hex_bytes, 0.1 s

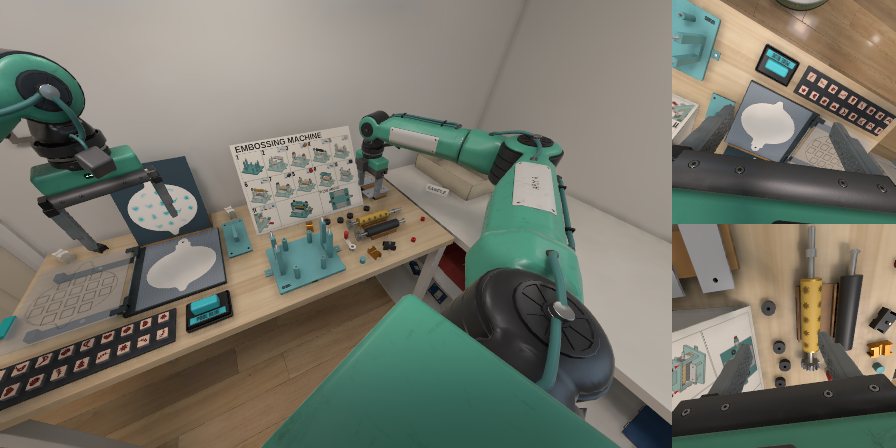R 113 447 699, 0 100 0, 52 0 -85, 76. L -349 270 305, 0 100 0, -72 0 -69, 110. Base. Camera 571, 0 66 75, 100 0 0

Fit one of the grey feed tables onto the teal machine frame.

8DF75A8588008008004F2800800800800800800000800800800
